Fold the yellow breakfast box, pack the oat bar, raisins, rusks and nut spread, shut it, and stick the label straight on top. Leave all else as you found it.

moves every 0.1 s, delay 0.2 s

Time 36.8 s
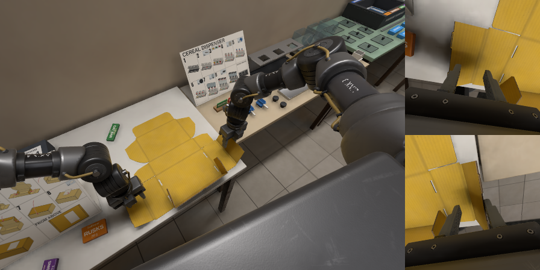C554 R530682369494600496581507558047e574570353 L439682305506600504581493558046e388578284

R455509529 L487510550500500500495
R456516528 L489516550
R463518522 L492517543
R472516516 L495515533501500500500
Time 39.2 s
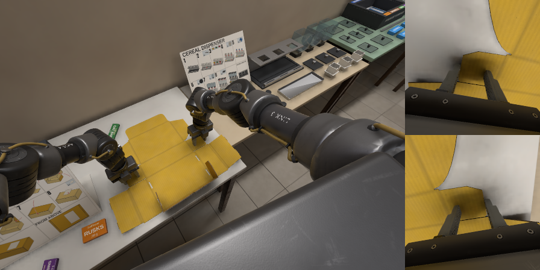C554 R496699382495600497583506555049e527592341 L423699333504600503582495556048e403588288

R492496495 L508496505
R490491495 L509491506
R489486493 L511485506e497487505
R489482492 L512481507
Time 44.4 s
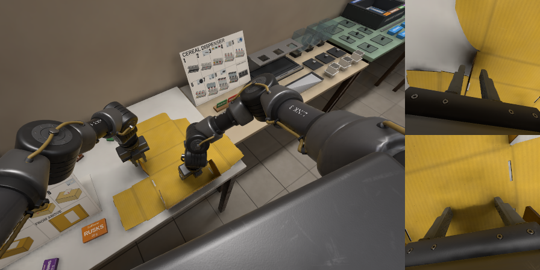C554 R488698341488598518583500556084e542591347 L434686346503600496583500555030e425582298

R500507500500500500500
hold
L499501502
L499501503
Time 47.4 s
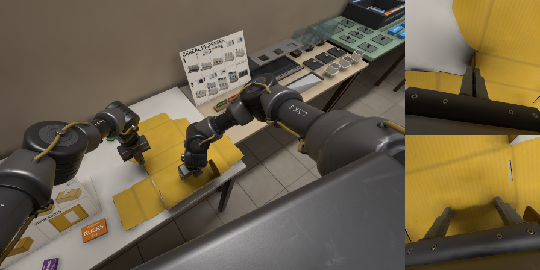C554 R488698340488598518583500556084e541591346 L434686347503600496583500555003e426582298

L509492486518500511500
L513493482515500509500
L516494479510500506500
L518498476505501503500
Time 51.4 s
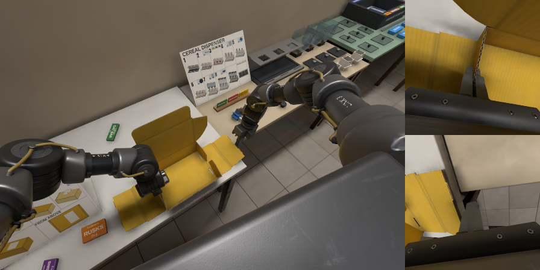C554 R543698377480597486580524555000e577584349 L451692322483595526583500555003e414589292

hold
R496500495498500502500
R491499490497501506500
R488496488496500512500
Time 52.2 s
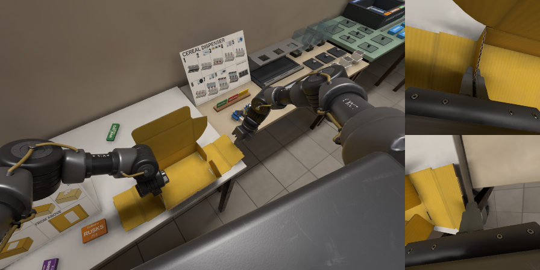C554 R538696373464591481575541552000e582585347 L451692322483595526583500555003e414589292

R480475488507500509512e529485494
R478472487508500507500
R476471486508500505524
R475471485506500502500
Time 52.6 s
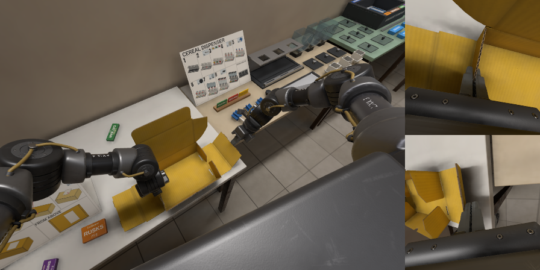C554 R531687368450585486567549556009e593582345 L451692322483595526583500555003e414589292

R473474485504501500518
R470479483
R468486481501500500515
R468494481501500499500
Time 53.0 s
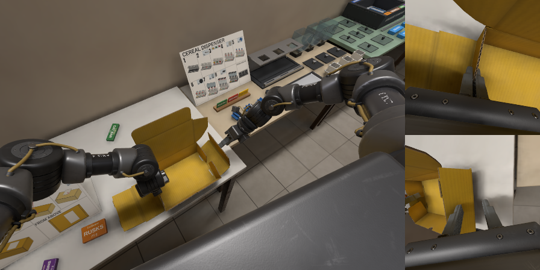C554 R521676362447585494566546560043e599576344 L451692322483595526583500555003e414589292

R472502482501500498503
R476507484502501497500
R479510486503501497500
R483512488504502496500e479508505
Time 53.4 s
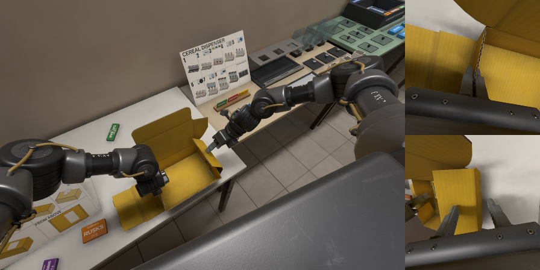C554 R509674355449586495567544560057e595577346 L451692322483595526583500555003e414589292

R486512490504502495500
R493510494503501496500
hold
hold
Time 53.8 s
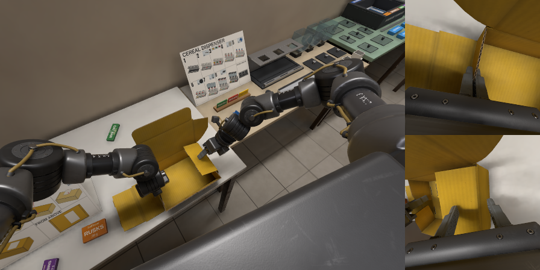C554 R502677351452588501571537560057e587580348 L451692322483595526583500555003e414590292

hold
hold
hold
hold
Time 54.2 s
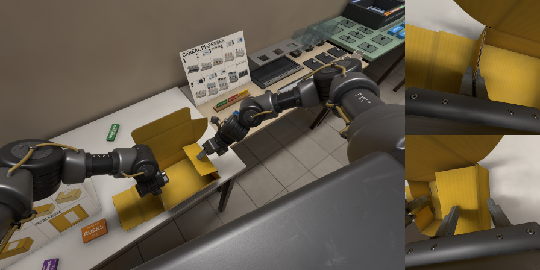C554 R502677350452588501570537560057e587580348 L451692322483595526583500556003e414589292

L501502500500500499527
hold
hold
hold
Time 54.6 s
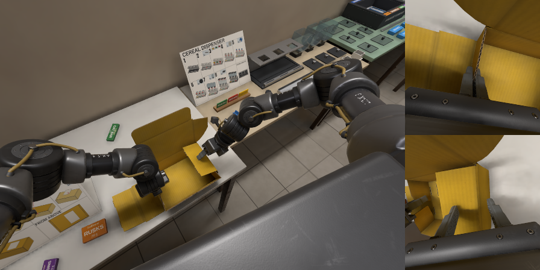C554 R502677350452588501571537560057e587580348 L451692322483595526583500556003e414589292

hold
hold
L500493498
L502482493500499500500
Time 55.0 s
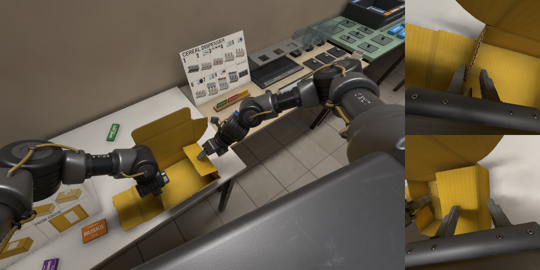C554 R502677350452588501571537560057e587580348 L451693322483595526583499556030e414590292

L505468489500497499500e496482507
L508457485501495498500e497476509
L507459486500488497540e501473511
L503472491499476495540e505477510
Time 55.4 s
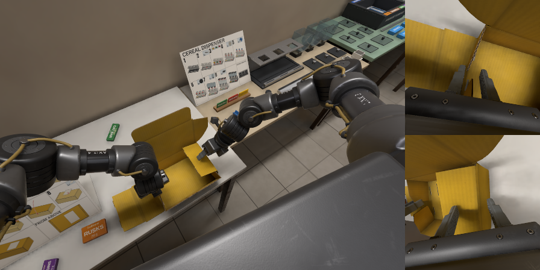C554 R502677350453588501571537560057e587580348 L453684318484595526582498558030e413586293

L500486497497463492540e506479509
L498495501497454490540e500488504
L497498503496449489540e496490502
L498499503496448488540
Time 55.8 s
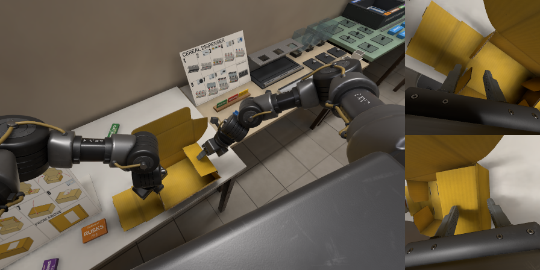C554 R502677350453588501571537560057e586580348 L454674315484597518554493584052e413577297

L499498504496449488528
L499499503496452489500e483509491
L499501503497458491500
L500504503498467493500
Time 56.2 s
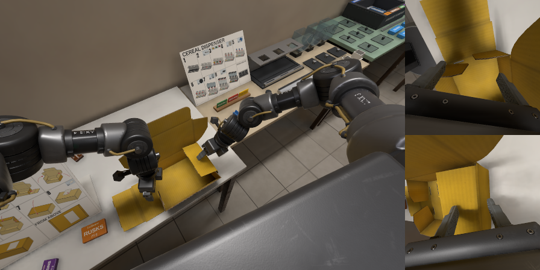C554 R502677350453588501571537560057e586580348 L454673316492600504485495599102e410576296

L500510502499479495500
L500516501
L500519500500498499478
L500516500
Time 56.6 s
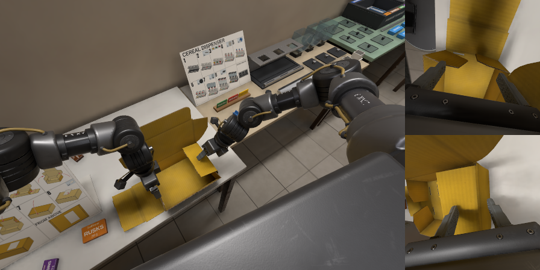C554 R502678350453588501571537560057e586581348 L453676318500600500447500585102e405580292

L499512499500500500460
L499513498500500500460
L500511498500500501468
hold
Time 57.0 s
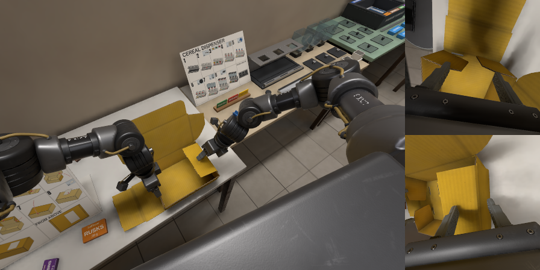C554 R502678350453588502571537560057e586581348 L453680318501600500446501584079e406583291

hold
hold
hold
hold
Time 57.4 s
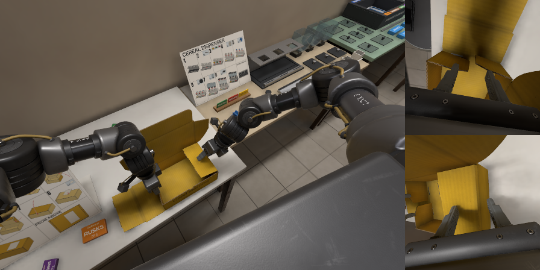C554 R502678350453588502571536561057e586581348 L454681318500600500446500584053e406585291

R498506495502501498500
R495511492504503496497
R494516493507504494500
R495518499510505493500
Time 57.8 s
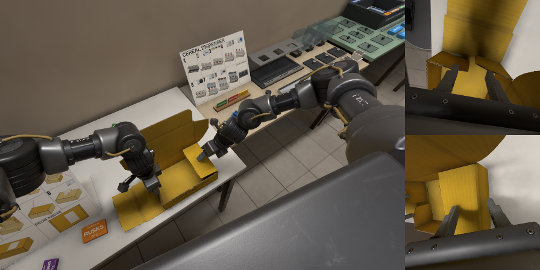C554 R502679349455589503572534560057e586581348 L454681318500600500446500584053e406585291

R497520504511505492497
R499520508512506491500
R501519511512506490497
R502517513512506489500
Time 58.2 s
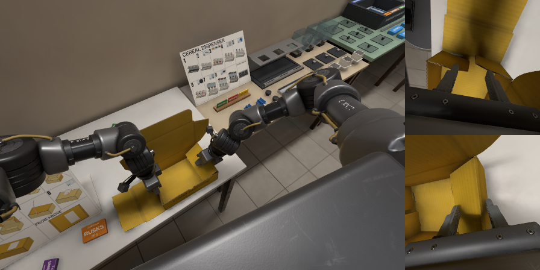C554 R500686349464591518579520559051e579587347 L454681318500600500446500584053e407585291

R504514513509505492497
R505511511505503495500
R505507507502501498497
R503503504501500499500
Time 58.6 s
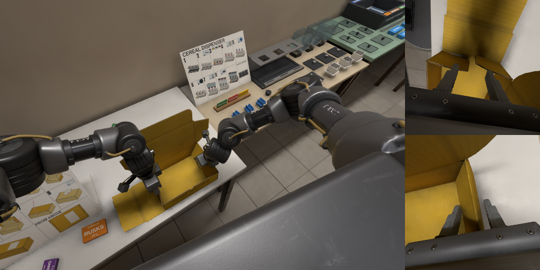C554 R501693353477592533584502554046e570592347 L454681318500600500446500584053e407585291

R502502503501500499497
hold
R501502501500501500497
hold
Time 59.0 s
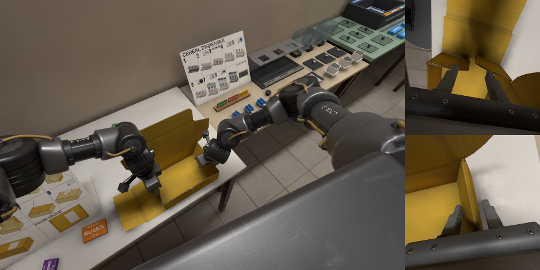C554 R501693354478591534584500554041e569592347 L454681318500600500446500584054e406585291

R502501502500500499497
hold
R502501502500500499497
hold
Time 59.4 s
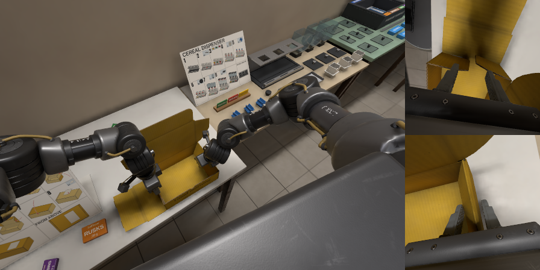C554 R501694354478591534584500554036e569593347 L454681318500600500446500584054e407585291

R502501501500500500497
hold
R502501501500500500497
hold
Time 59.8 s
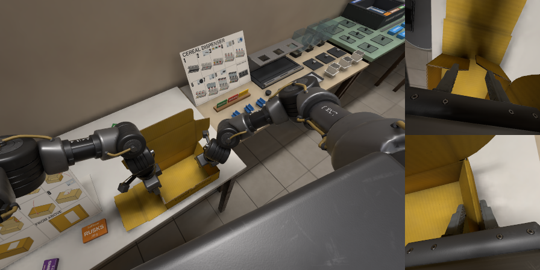C554 R502694354478591534584500554031e569593347 L454681318500600500446500584054e407585291

R501500501500500499497
hold
R501500501500500500497
hold
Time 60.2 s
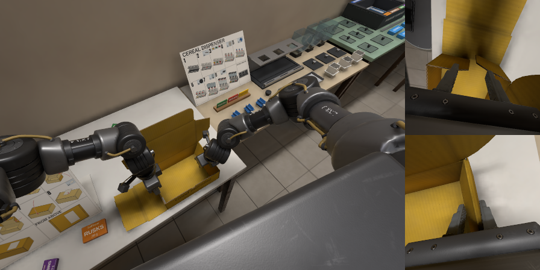C554 R502694354478591534584500554028e569593346 L454681318500600500446500584054e407585291

R501500501500500500497
R501501501
R500506501500500500497
R500512501
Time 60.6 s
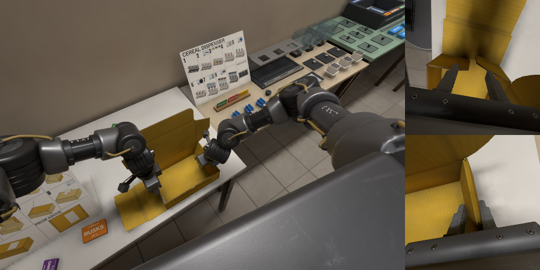C554 R502694354478591534584500554027e569593346 L454681318500600500446500584054e407585291

R500517500500500500497
R500520500
R499520500500499500497
R499519501502500501500
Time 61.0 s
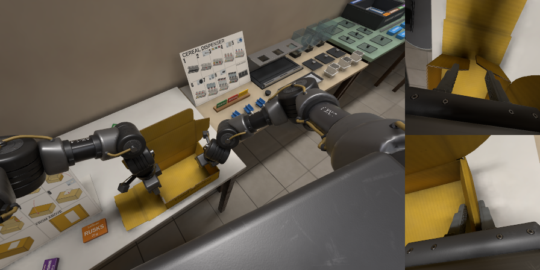C554 R502695356479592534585500553025e568594347 L454681319500600500446500584053e406585292

R499517502505501499497
R500516503508502496490
R500516503510503494500
R499515502510503494504
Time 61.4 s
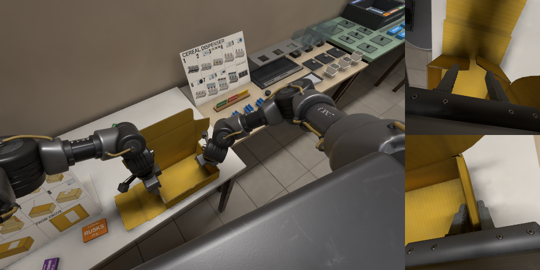C554 R503696356485593534586495551021e565594347 L453681318500600500446500584053e406585292

R497514500508502497500
R495513499
R494504499504500504500
R495495499502499507500e510494503
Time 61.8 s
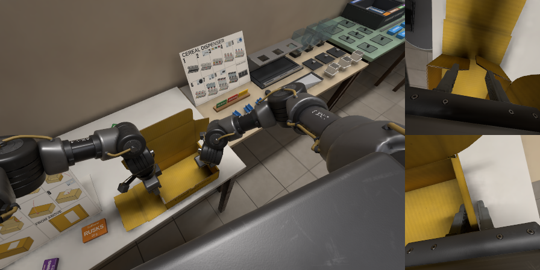C554 R504697356493592538586486549024e561596346 L453681318500600500446500584053e406585292

R496494500
R498496501503500503497
hold
R499499501502500501496
